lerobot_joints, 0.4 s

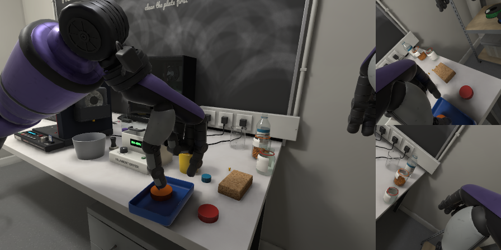R joints 42 29 -11 110 29 -103 19, 806 -434 943, 0 0 -100, 100 0 0, 168, tips 26 -18 216, 37 182 218, 7 183 219, -22 184 213, -49 181 180. L joints 48 11 -61 117 19 -100 51, 619 -63 823, 0 0 -100, -93 36 0, 39, tips 26 -37 218, 26 -127 219, 11 -77 121, -17 -72 106, -38 -70 96. Torso joints 417. Camera 270 -289 1045, 84 48 -24, 51 -86 4
{"right_j1.pos": 41.6, "right_j2.pos": 29.2, "right_j3.pos": -10.7, "right_j4.pos": 110.2, "right_j5.pos": 29.3, "right_j6.pos": -102.6, "right_j7.pos": 19.1, "right_grip.pos": 100, "right_thumb_x.pos": 26.1, "right_thumb_y.pos": -18.5, "right_thumb_z.pos": 216.2, "right_index_x.pos": 36.9, "right_index_y.pos": 182.3, "right_index_z.pos": 218.3, "right_middle_x.pos": 6.9, "right_middle_y.pos": 183.1, "right_middle_z.pos": 219.3, "right_ring_x.pos": -21.9, "right_ring_y.pos": 183.8, "right_ring_z.pos": 212.8, "right_little_x.pos": -49.1, "right_little_y.pos": 180.7, "right_little_z.pos": 180.0, "left_j1.pos": 48.3, "left_j2.pos": 10.9, "left_j3.pos": -61.4, "left_j4.pos": 117.0, "left_j5.pos": 18.5, "left_j6.pos": -99.7, "left_j7.pos": 50.5, "left_grip.pos": 23, "left_thumb_x.pos": 26.5, "left_thumb_y.pos": -37.3, "left_thumb_z.pos": 217.6, "left_index_x.pos": 26.1, "left_index_y.pos": -127.1, "left_index_z.pos": 219.4, "left_middle_x.pos": 11.2, "left_middle_y.pos": -77.1, "left_middle_z.pos": 121.3, "left_ring_x.pos": -17.1, "left_ring_y.pos": -71.8, "left_ring_z.pos": 106.4, "left_little_x.pos": -38.1, "left_little_y.pos": -70.1, "left_little_z.pos": 95.9, "t1.pos": 416.6}

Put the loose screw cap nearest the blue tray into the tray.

{"right_j1.pos": 41.7, "right_j2.pos": 29.2, "right_j3.pos": -10.7, "right_j4.pos": 110.1, "right_j5.pos": 29.3, "right_j6.pos": -102.7, "right_j7.pos": 19.1, "right_grip.pos": 100, "right_thumb_x.pos": 26.1, "right_thumb_y.pos": -18.5, "right_thumb_z.pos": 216.2, "right_index_x.pos": 36.9, "right_index_y.pos": 182.3, "right_index_z.pos": 218.3, "right_middle_x.pos": 6.9, "right_middle_y.pos": 183.1, "right_middle_z.pos": 219.3, "right_ring_x.pos": -22.0, "right_ring_y.pos": 183.8, "right_ring_z.pos": 212.8, "right_little_x.pos": -49.1, "right_little_y.pos": 180.7, "right_little_z.pos": 180.1, "left_j1.pos": 51.2, "left_j2.pos": 5.7, "left_j3.pos": -65.2, "left_j4.pos": 109.2, "left_j5.pos": 21.6, "left_j6.pos": -92.7, "left_j7.pos": 46.5, "left_grip.pos": 23, "left_thumb_x.pos": 26.5, "left_thumb_y.pos": -37.6, "left_thumb_z.pos": 217.5, "left_index_x.pos": 26.1, "left_index_y.pos": -126.8, "left_index_z.pos": 219.4, "left_middle_x.pos": 11.2, "left_middle_y.pos": -76.8, "left_middle_z.pos": 128.9, "left_ring_x.pos": -17.3, "left_ring_y.pos": -70.7, "left_ring_z.pos": 115.4, "left_little_x.pos": -37.5, "left_little_y.pos": -70.4, "left_little_z.pos": 101.8, "t1.pos": 416.4}
